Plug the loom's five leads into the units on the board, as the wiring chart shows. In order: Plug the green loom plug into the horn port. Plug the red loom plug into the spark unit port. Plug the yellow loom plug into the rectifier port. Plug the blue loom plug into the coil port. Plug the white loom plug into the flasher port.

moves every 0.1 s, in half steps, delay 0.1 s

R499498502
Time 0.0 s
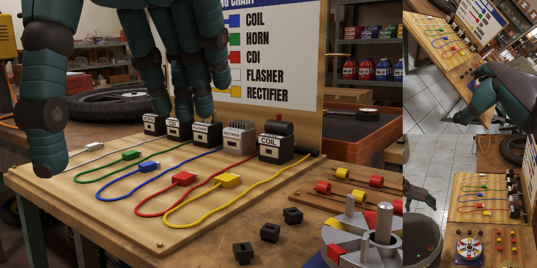C515 R488510306500600500544500590093t515490622i521603619m504605623r487605619l472602598e457462292

R509502521500506500500t500504500i500497501m500496500r500496500l500498501
R523506547500514500500t500507500i500494502m500493500r500493500l500495503
R539510580502522499500t500510500i500491503m500490500r500490500l500493504
R552512602502528499500t500510500i500490503m500490500r500490500l500493503
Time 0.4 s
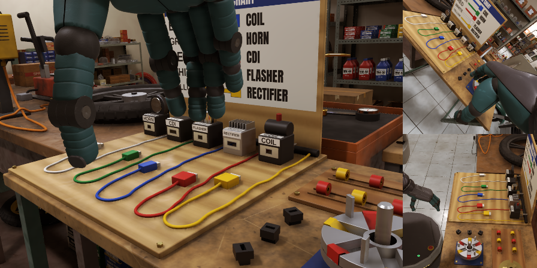C515 R491511312500600500549500587088t515496622i521599621m504600623r488600620l472598600e458462295

R556516618502532499500t500511500i500490502m500489500r500490500l500493503
R553516623503536497500t500511500i500490501m500489500r500490500l501493503
R546516626503538497500t500510500i500489501m500489500r500489500l501494502
R538518625505538497500t500507500i500489500m500489500r500489500l500493502
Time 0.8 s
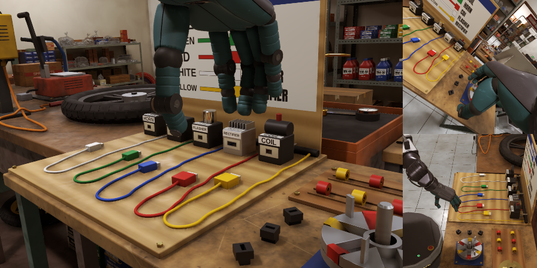C515 R502514333500600502566498575065t515507622i521587623m504587623r488588620l472590604e462465316

R530518625505538497500t500505500i500489500m500489500r500489500l500492502
R520518621505538497500t500505500i500492500m500489500r500490500l500493502
R511518617503538497500t500506500i500495500m500495500r500495500l500493502
R504520613503538497500t500507500i500496500m500496500r500496500l500492501
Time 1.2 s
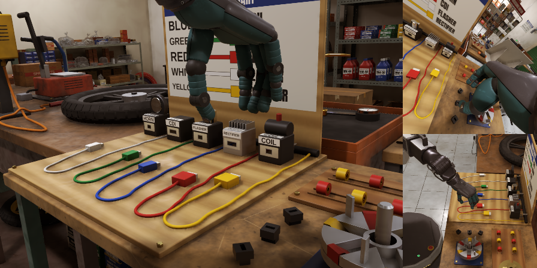C515 R509518361502600505586496552040t515517622i521573623m504572623r488573620l472580607e461469340

R494520610504540499500t500508500l500496501
R485520606504538499500t500501499i500496499m500497499l500496500
R476520601504538499500t501511497i500491499m500496499
R469520595504538499500t500502500i500501500m500501500
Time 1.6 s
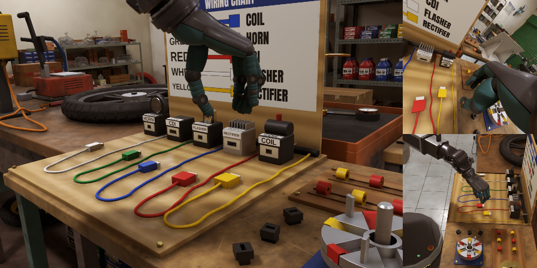C515 R507523383504600506596494526030t515523622i521568623m504569623r488570620l472573608e455473363

R460520591504538499500t500508499i500498500m500499500
R453522585504538501500t499497501i500504500m500502500
R444522581504538501500m500501500
R437522577504538501500
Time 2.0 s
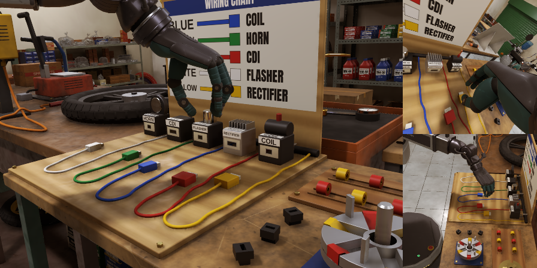C515 R498527401506600507600494499025t515528621i521568623m504569622r488570620l472572607e445477384

R428524570504538501500
R423524565503538503500
R416524561503538503500
R409524555503538503500
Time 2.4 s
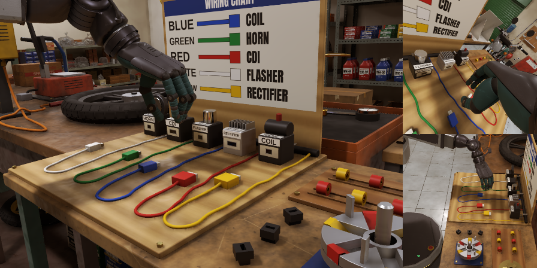C515 R483532415508599508596495471028t515526622i521569623m504569622r488570620l472572607e432481401

R408530551503540503500
R416536546503540503500
R440542540503534503500
R469546531503526503500
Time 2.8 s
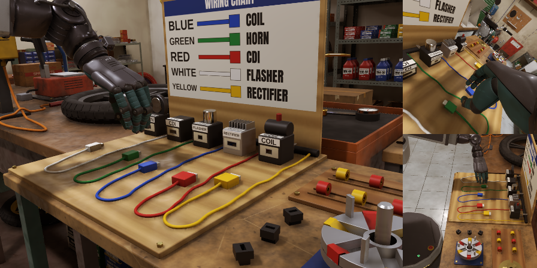C515 R465538426510599508584496446028t515525622i521569623m504569622r488570620l472572607e418485415

R490538522503518505500
R499526512501512502500
R500512506
hold
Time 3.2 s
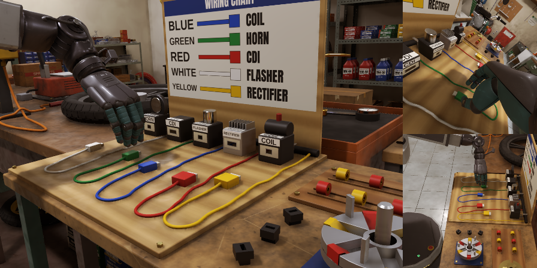C515 R462545429510599508577498436028t515525622i521569623m504569622r488570620l472572607e416491423

R499500502499500502500
hold
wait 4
R503502503
hold
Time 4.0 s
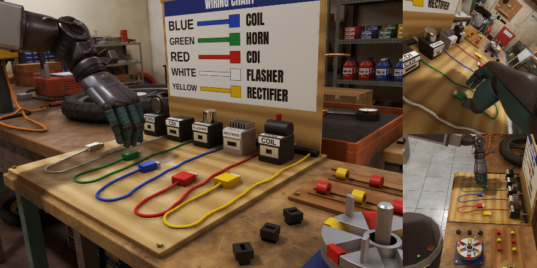C515 R462545429509599508577498436028t515525622i521569623m504569622r488570620l472572607e417492423

hold
R500500500
hold
R499504502
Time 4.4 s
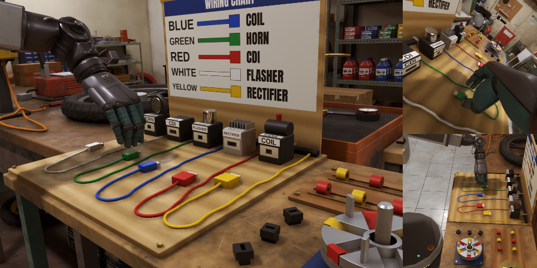C515 R462545430509599508577498436028t515525622i521569623m504569622r488570620l472572607e417492423

R499524504500502500500
R499540504
R499540504
R499528502
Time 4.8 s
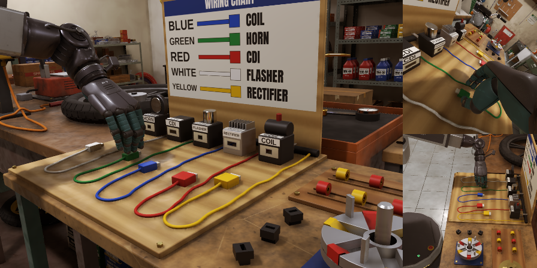C515 R462550430509599508576498435028t515525622i521569623m504569622r488570620l472572607e417495424

hold
R502504501
hold
hold
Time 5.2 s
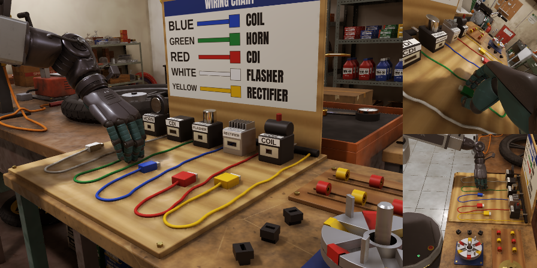C515 R462553430509599508576498435028t515525622i521569623m504569622r488570620l472572607e417498424

hold
Rt500502500m500499500r500497500l500495500
Rt500505500i500498500m500496500r500494500l500493500
Rr500494500l500494500
Rt500504500i500498500m500496500r500494500l500495500
Rt500504500i500498500m500496500r500494500l500496500
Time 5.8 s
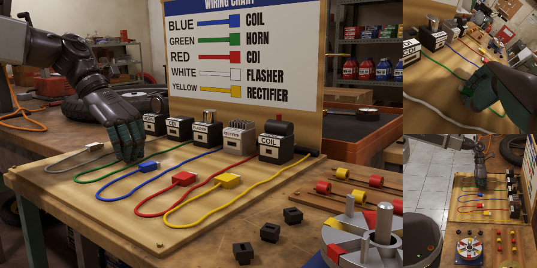C515 R462554430509599508576498435022t515529622i521568623m504566622r488565620l472566608e417498424

Rt500504500i500498500m500496500r500494500l500496500
Rt500504500i500497500m500496500r500494500l500497500
Rt500499500m500501500r500494500l500497500
Ri500497500r500494499l500497500
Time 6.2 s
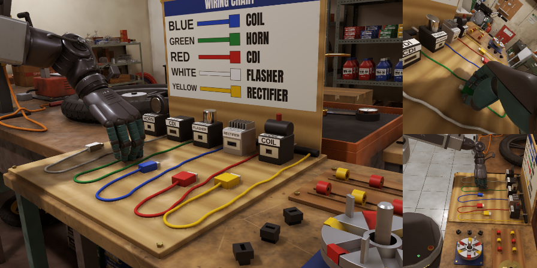C515 R462553430509599508576498435017t515532622i521566623m504563623r488558620l472561608e417498424

Ri500497500l500497500
Ri500496500r500494500l500497500
Rt501509497i500498499m500498499r500506500l500503500
Rt502521493i499492498m500494498
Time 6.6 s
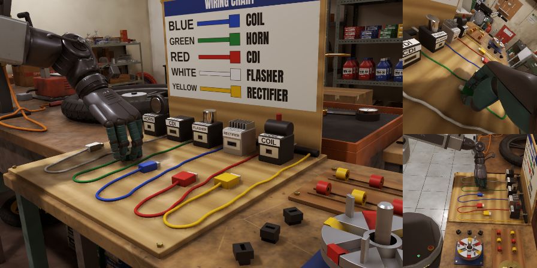C515 R462553430509599508576498435018t515530622i521563623m504564623r487552620l472557608e417498424

Rt503530487i499486496m500491497l500503500
Rt504529486i499484495r500502500
Rm501491497l500499500
Rr500499500
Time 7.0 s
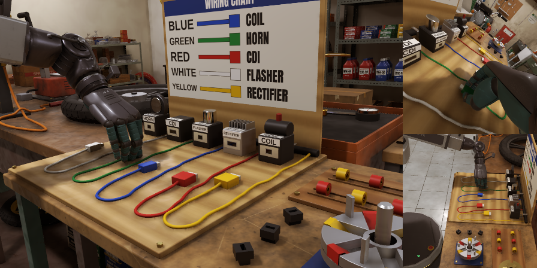C515 R462553430509599508576498435013t515535621i521564623m503563623r487558620l472560608e417498424

Ri500482495
Rt503526487m500490496
hold
hold
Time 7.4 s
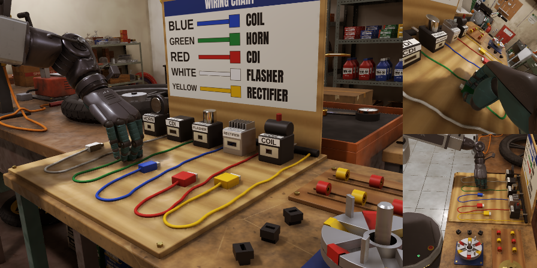C515 R462553430509599508576498435013t516536621i522564623m504564623r487558620l472560608e417498424

hold
R501478504
R500450508
R498426514
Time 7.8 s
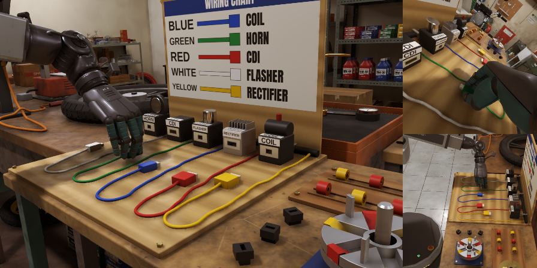C515 R462550431509599508576498435013t515536621i522564623m504564623r487558620l472560608e417497424

R496416522
R493426544
R491444568499502498500
R487470590497502497500
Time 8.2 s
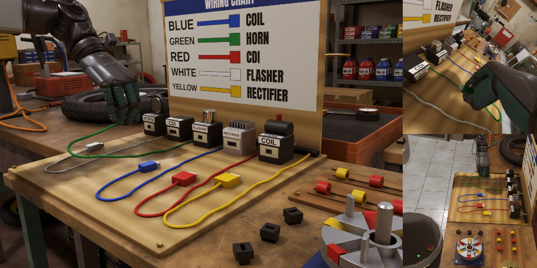C515 R461536435509599508576498435013t515536621i522564623m504564623r487558620l472560608e416484428

R487492598497502497500
R487510598497502497500
R487524590
R490552570499500498500
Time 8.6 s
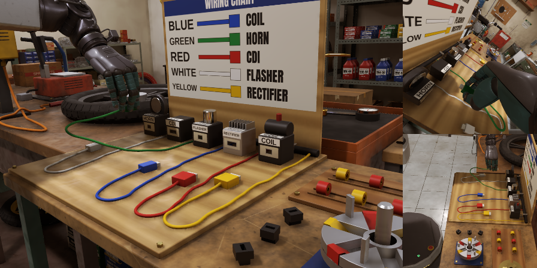C515 R458533457512599505575494434013t515536621i522564623m504564623r487558620l472560608e414483447

R494574546
R503572530500500500500
R509554523
R511530515
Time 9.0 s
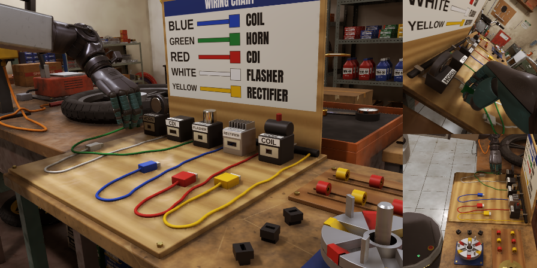C515 R457547466513599504575493434013t515536621i522564623m504564623r487557620l472560608e414494458

R510512511t504527487
R507502506
hold
R502500501
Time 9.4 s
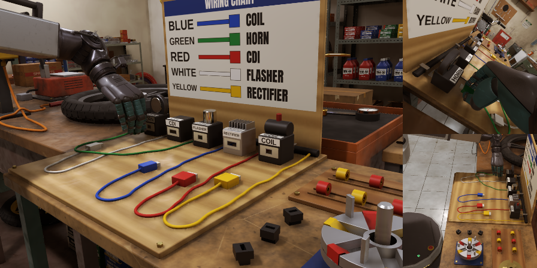C515 R459550468513599505575493434013t516536621i522564623m504564623r487557620l472560608e416497461

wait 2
R505498503498498501500
R509498506
R510498509498500501500
R510500511
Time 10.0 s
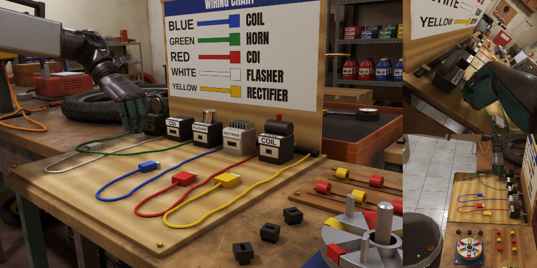C515 R460549469512599504575493435013t516536621i522564623m504564623r487557620l472560608e417497462

R510500511
R508500508
R508500508
R508500510500502500500
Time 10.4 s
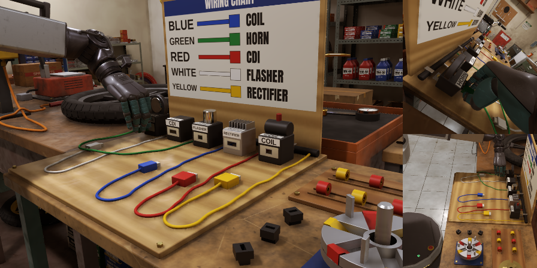C515 R461549470512599503575493434013t515536621i522564623m504564623r487557620l472560608e418497464

R509500513500504500500
R509502513500506500500
R508502510
hold
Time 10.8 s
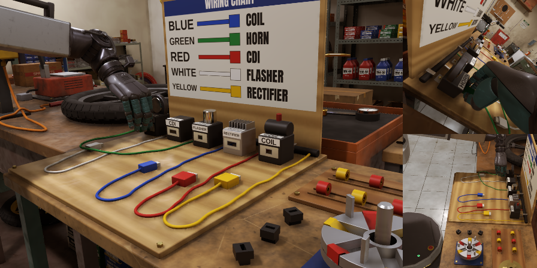C515 R462549472512599502573493432013t513536621i521564623m503565623r487558620l472560608e420497466

hold
Rt506527487i500505500
Ri500512501
Ri499513501m501488496
Rt506524488i499513500m502485495
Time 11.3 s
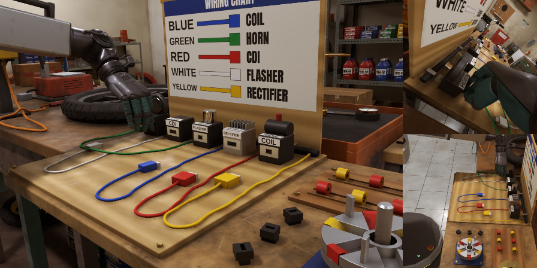C515 R462549472511599502573493432015t513538620i521570623m503566624r487559620l472560608e420497467

Ri500511499
Ri501509499
Ri501509499
Ri501509498
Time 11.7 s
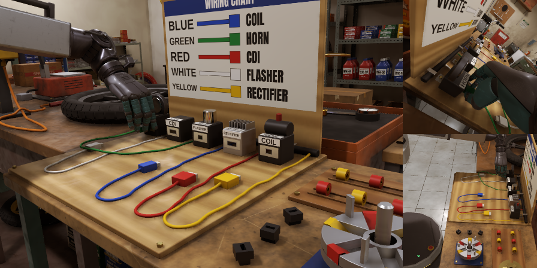C515 R462549472512599502573493432022t512539620i521585623m504567624r487559620l472560608e420497467

hold
hold
hold
hold
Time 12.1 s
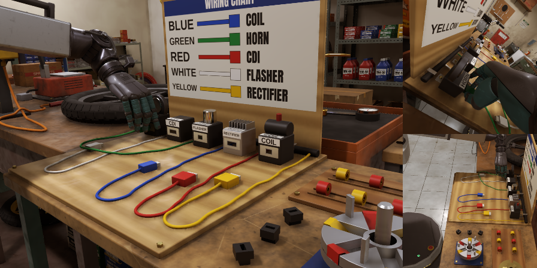C515 R462549472512599502573493432027t512538620i522594622m504567624r487559620l472560608e420497467

R509502506
R510502509
R513504512
R517504515
R519502515
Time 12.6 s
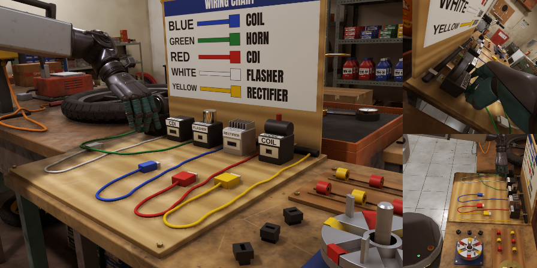C515 R462550473511599502573493432026t510539620i522594622m504567624r487560620l472560608e420498468

R520502518i500505498
hold
hold
hold
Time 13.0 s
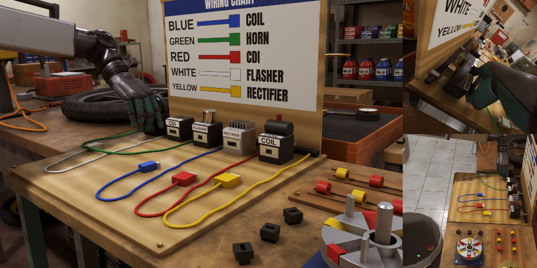C515 R463549474511599502573493432028t509539620i522598621m504567624r486560620l472560608e422498469

R505502503t508502498i499474502m500501498r501511499l500513500
R499502498t508476502i499476502m500509498r502519499
R489492481t508473502m500510498r502518499
R478474463t505474501i499488500m500507499r502509499l500507499
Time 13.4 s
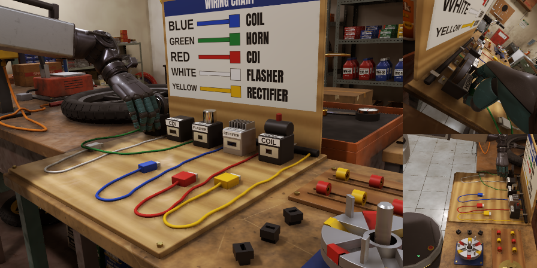C515 R464550473512599502573493432034t515528621i521582623m504572623r487574620l472571608e421498468

R482446450t501492500i500498500m499500500r500499500
R496430443500498500500t499516498i500499500m500495500
R519446426t497498501m500500501r499500500
R538476409502498501500t498496500m500500501r500499500l500501500
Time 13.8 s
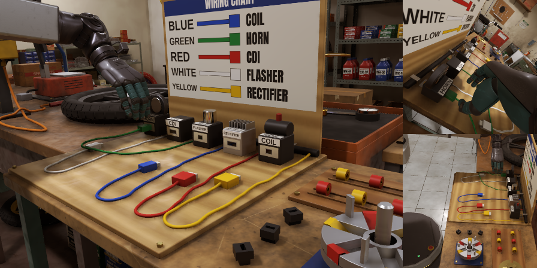C515 R461538463512599503574493433038t517521621i521575623m504574622r488576619l472576607e418489459

R549496399502496501500t498496500m500501500r500499500
R549502397502496500500t499502500
R549502397
R549502399502498501500t500504500
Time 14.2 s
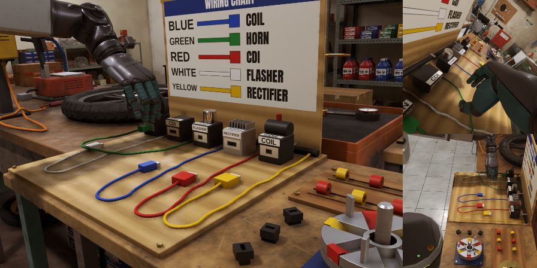C515 R470537441511599505575495434043t515516622i521575623m504575623r488575619l472577607e424486439

R549502399502496501500t500506499i500497500m500498500
R549502399t501517496i500491499m500495499
R549502399500498500500t500501500i500501500m500501500
R549502399500498500500m500502500
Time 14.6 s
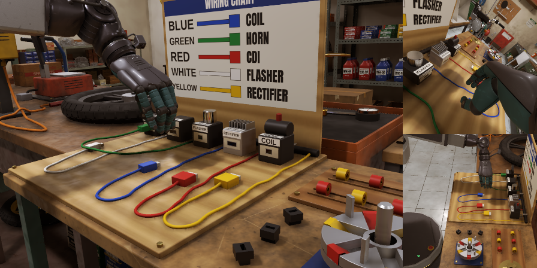C515 R480537420510599507577497436028t516527620i521569622m504572622r488575619l472577607e431486419

R549508399500496500500
R545516404502496501500
R533530428
R522540456
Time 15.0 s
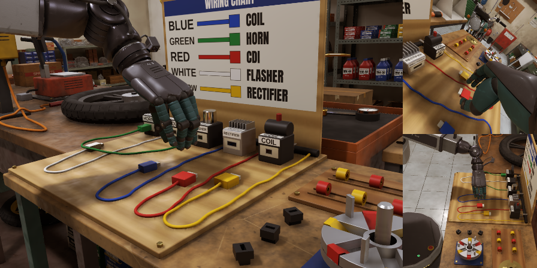C515 R490540399509599509578498438038t515521622i521575623m504574622r488575619l472577607e439487400

R511534480
R506522491
R502510499
hold
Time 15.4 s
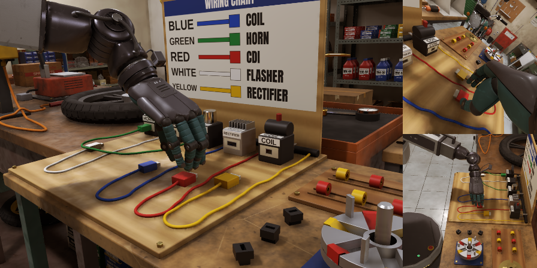C515 R492546395509599508578498438039t515521622i521575623m504574622r488575619l472577607e441492395

hold
hold
hold
R497520503500502500500t500501500m500501500r500499500l500499500
R495538505500506500500t500508499i500497500m500499500
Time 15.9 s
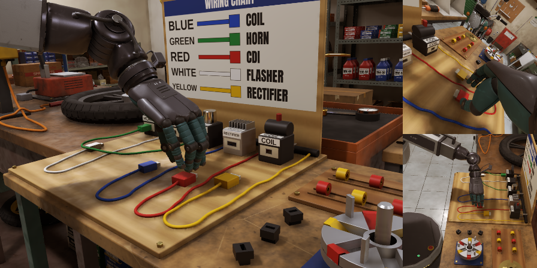C515 R492546395509599508578498438039t515521622i521575623m504574622r488575619l472577607e441492395

R495538505t500501500i500499500m500499500
R497528503t500505499i500498500
R499516502t500497500i500501500
hold
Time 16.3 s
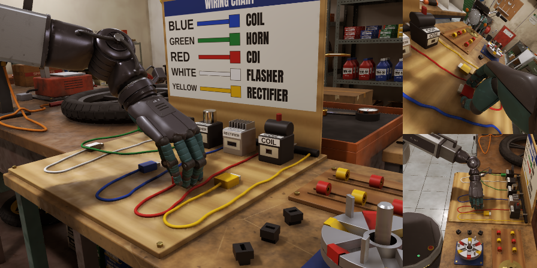C515 R491554395509599508577498436033t515525621i521573623m504574622r488574619l472576607e441498396

Rt500496501i500501500
Rt500498501m500500501
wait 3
Rt500502500m500498500r500499500l500494500
Rt500505500i500496500m500494500r500496500l500491500
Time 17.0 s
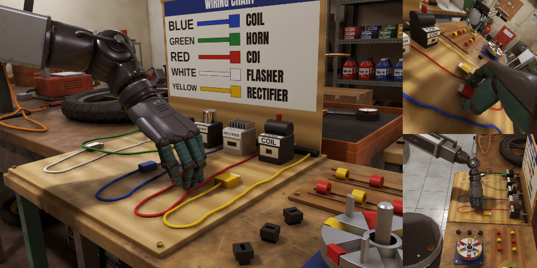C515 R491553395509599508577498436037t515521622i521574623m504574623r488574619l472576607e441499396

Rt500505500r500496500
Rt500505500i500496500m500494500r500496500l500494500
Rt500504500i500496500m500494500r500496500l500494500
Rt500499500i500496500m500499499r500496500
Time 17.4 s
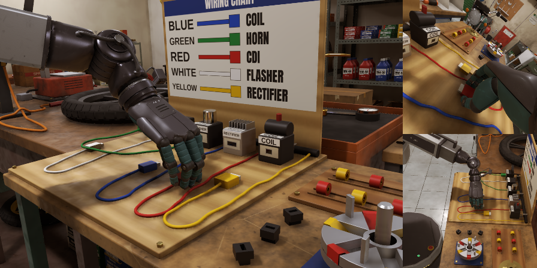C515 R491553395509599508577498436027t515526622i521569623m504568624r488570619l472566607e441499396

Ri500496500r500496500l500496500
Rt500507499i500499500m500496499r500495500l500500501
Rt502519494i500494498m500492498r500495500
Rt503529489i500488497m501490497
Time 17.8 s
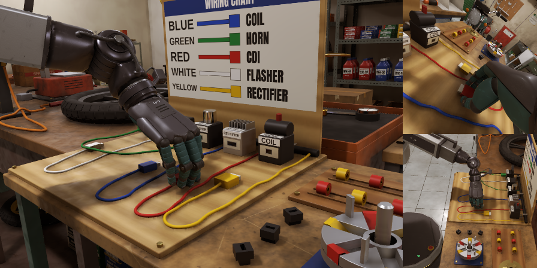C515 R491554395509599508577498436026t515526622i521567623m504567623r488564619l472562608e441499396

Rt503530487i499484496m501489496
Rm501488496
hold
Rt502527489
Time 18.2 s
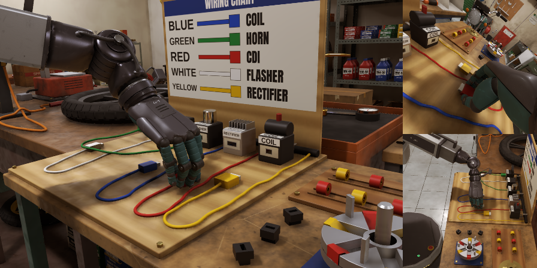C515 R491553395509599508577498436023t516529621i521568623m504567623r488561619l472563608e441499396

hold
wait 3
R498478508
R496452514
R495428517
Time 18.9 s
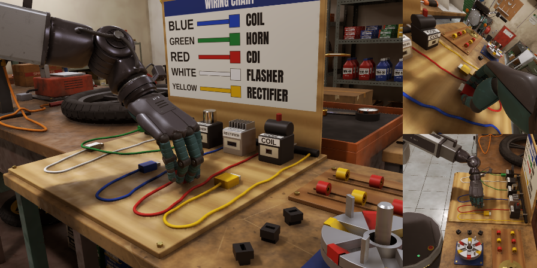C515 R491550396509599508577498436023t516529622i520568623m504567624r488561619l472563608e441497396

R493416525
R486424546
R479444567
R475470582
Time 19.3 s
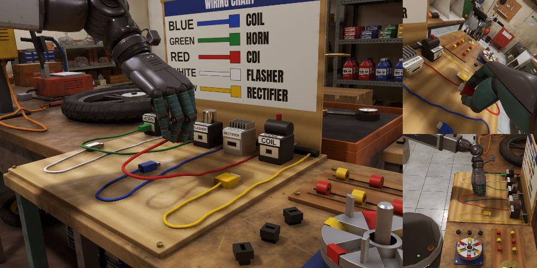C515 R488535403509599508577498436023t516529622i520568623m504567624r488561619l472563608e439484401

R472490592498500499500
R471498596t501526489m500487495
R469500595
R470502593500502500500
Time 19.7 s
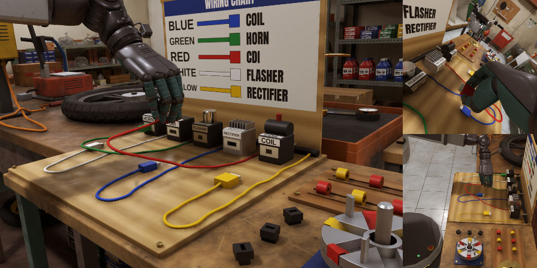C515 R483532419510599507576497436023t516529622i520568623m504567624r488561619l472563608e434481416

R470504593
R472512594501500498500
R474526586
R479552567500500500500
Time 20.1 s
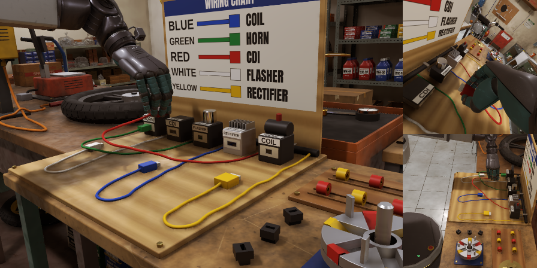C515 R477533439511599506576496435023t515529622i520568623m503567623r488561619l472563608e430483434

R486574548
R497570534500500500500
R506552526
R510528517
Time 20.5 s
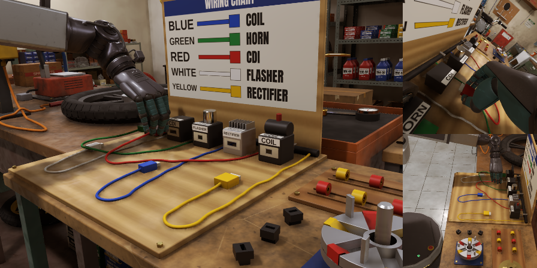C515 R474547451512599506576495435023t515529622i520568623m503567623r488561619l472563608e428494444

R509512513
R507502506
hold
hold
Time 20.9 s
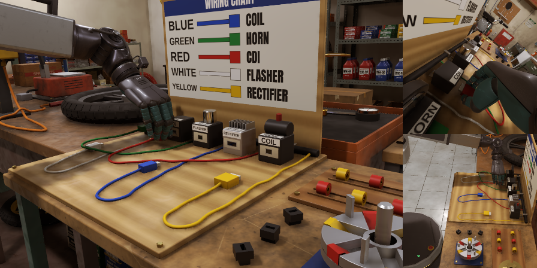C515 R475550453511599506576495435023t515529622i520568623m503567623r488561619l472563608e430497447

Rt501526490m501486495
Rr500494500
hold
Rt501526489r500494499
Ri500484496
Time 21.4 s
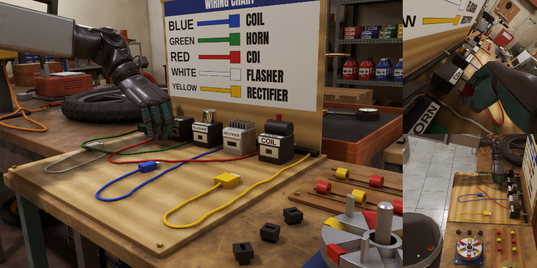C515 R475549453511599506576495435023t515529622i520567623m503567623r488556619l472563608e430497447

hold
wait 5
R503500505500502500500
R508498508500504500500
R510498511500504500500
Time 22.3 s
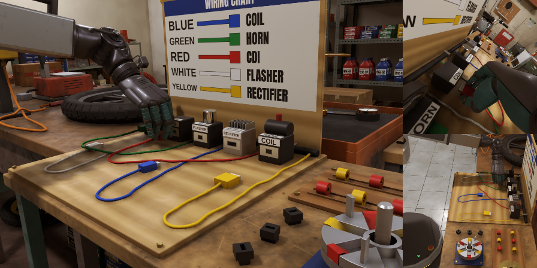C515 R476549453512599506575495434023t515529622i521567623m503567623r488555619l472563608e430497447

R510500511
R510500509
R508500508
R508500508500502500500
